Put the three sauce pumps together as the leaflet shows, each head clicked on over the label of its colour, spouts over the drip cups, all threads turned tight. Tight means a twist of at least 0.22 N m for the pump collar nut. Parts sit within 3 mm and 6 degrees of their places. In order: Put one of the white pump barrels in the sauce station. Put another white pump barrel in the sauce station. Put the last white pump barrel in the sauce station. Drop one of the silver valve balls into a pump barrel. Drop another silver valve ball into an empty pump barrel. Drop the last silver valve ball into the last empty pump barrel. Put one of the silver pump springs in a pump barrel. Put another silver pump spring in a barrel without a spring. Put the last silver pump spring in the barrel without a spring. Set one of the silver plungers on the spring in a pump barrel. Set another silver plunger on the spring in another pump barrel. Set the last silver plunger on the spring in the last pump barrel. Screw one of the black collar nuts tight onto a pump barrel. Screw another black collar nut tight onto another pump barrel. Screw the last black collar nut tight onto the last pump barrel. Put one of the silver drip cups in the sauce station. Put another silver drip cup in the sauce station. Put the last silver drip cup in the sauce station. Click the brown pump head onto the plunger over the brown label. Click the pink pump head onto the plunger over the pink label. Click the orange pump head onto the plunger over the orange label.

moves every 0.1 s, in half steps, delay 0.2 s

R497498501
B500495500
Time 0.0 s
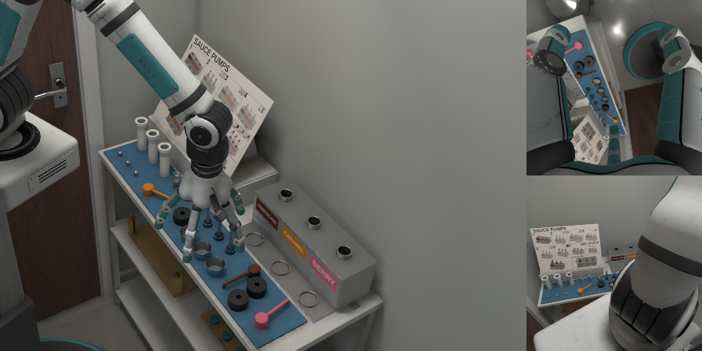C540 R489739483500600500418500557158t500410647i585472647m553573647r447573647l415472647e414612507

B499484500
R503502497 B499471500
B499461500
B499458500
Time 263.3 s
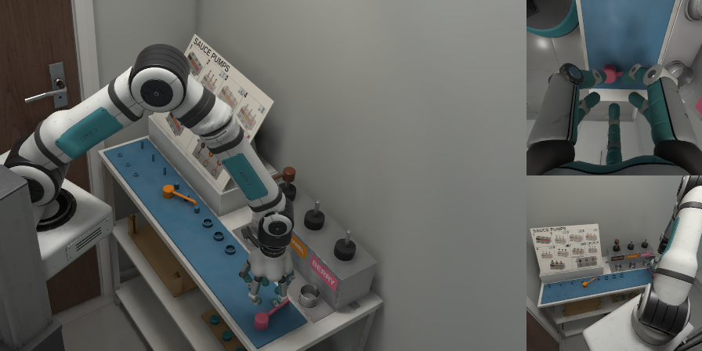C540 R527814501500600501593500464045t500469647i529490646m518525647r482525646l471491647e467669502

R496524494498512499500
hold
hold
hold
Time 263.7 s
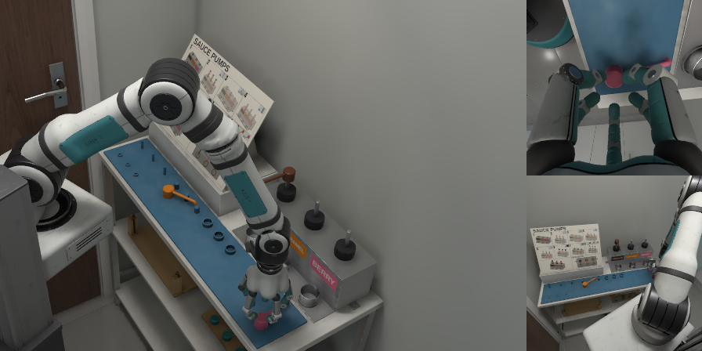C540 R526820499500600500589500454045t500469647i529490646m518525647r482525646l471491647e470672501

R498518499
R498536499
R498538499
R498530499t500502500i499501500m499498500r501499500l502501500
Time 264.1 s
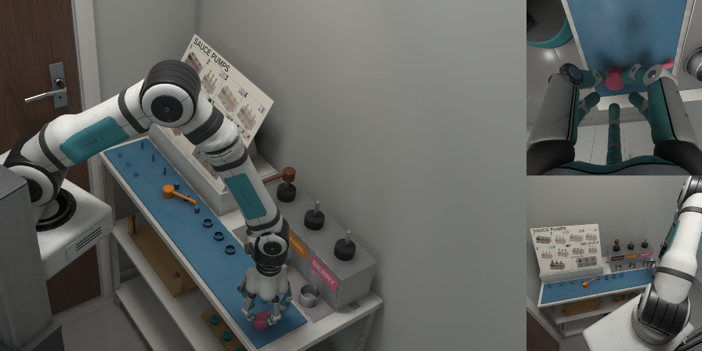C540 R526824498500600500589500455045t500469647i529490646m518525647r482525646l471491647e472675501

R498526499t500506500i496502500m497495500r503496500l505502500
R498522499i492503500r505493500
R497514501t500506500i496501500m497496500r503496500l505501500
Rt500506500i495501500m496496500r503496500l506501500
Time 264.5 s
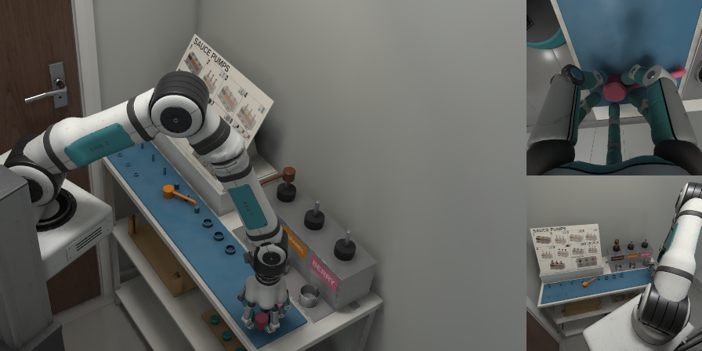C540 R526830498500600500589500455037t500474647i526492647m516521647r484522647l475492647e475680501

Rt500501499i499500499m499499499r501499499l502500499
Rt500512493i482506490m489485490r511485490l517506490
R498496499t500523485i469510479m481474478r519473478l531510478
R500480500500492500500t500527482i464511473m478470472r522469472l535512472
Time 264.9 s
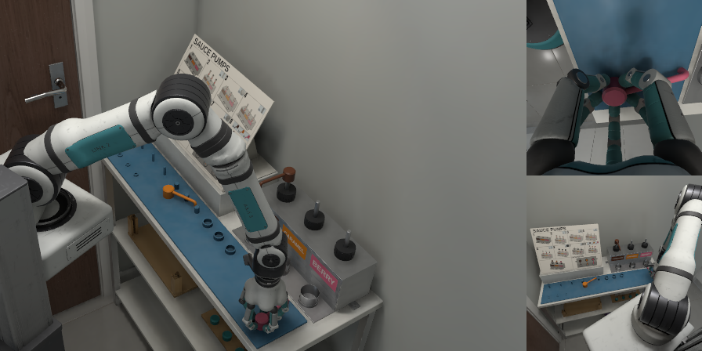C540 R526831499500600500589500455029t500478646i521493645m513518646r487518645l479493646e475680501

R501464503500482500500t500529480i462512469m476468468r523467468l538512468
R506460507500474500500i462512468m476467468r524466467l539513467
R510464508500468500500t500529480
R513466510500464500500
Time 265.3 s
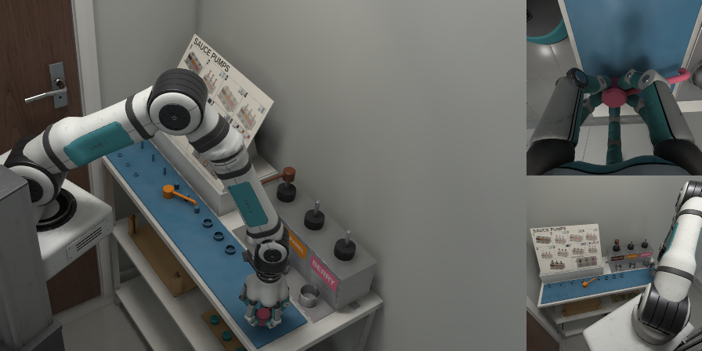C540 R527825499500600500594500466027t500479645i520494645m512517645r488518645l480493645e473676501

R513468512500464500500
R514470512500464500500
R516470513500464500500
R516470513500464500500
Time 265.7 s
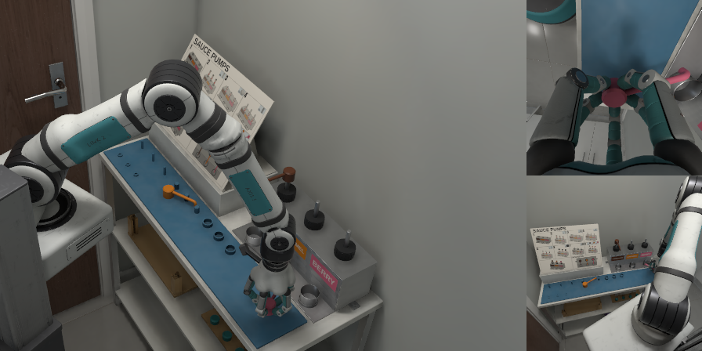C540 R531819502500600500600500493027t500479645i520493645m513517645r488518645l480493645e471673503

R518470514500464500500
R516472513500464500500
R518472514500464500500
R518472514500466500500
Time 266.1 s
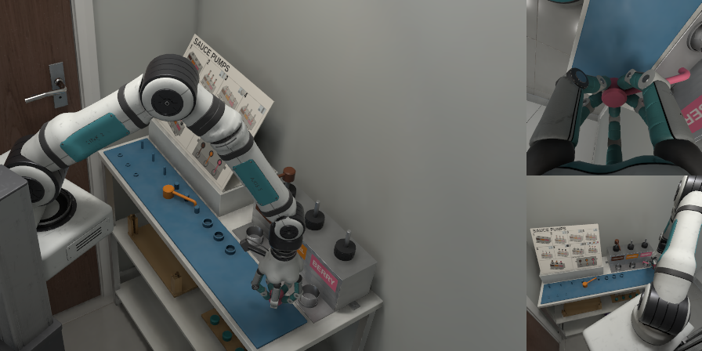C540 R536812505500600500597500524027t500479645i520493645m513517645r488518645l480493645e469672504

R518472514500466500500
R518472514500464500500
R517472516500464500500
R520472515501464498500
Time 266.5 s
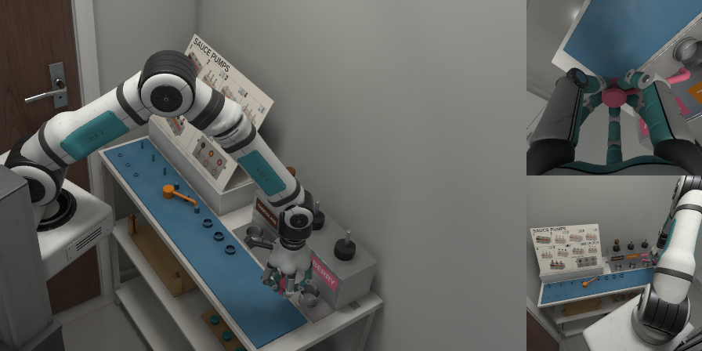C540 R539807508500600500589500546027t500479645i520493645m513517645r488518645l480493645e469671506

R518474514500464500500
R518474514500464500500i462513468r523466467l538514468
R517474516500464500500
R519472516500466500500
